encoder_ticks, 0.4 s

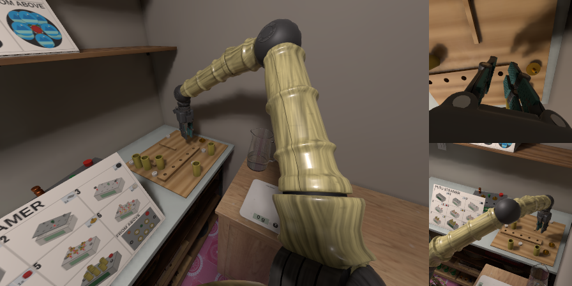R joints 136 31 18 85 -40 -61 14, 834 -393 109, 0 1 -100, 0 -100 -1, 26. Torso joints 535. Base. Camera 121 -54 572, 66 -50 -56, -60 -80 0
3593,2399,2253,3012,1594,1358,2209,26,535,0,0,2048

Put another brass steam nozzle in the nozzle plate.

3576,2455,2228,2961,1574,1344,2136,26,536,0,0,2048
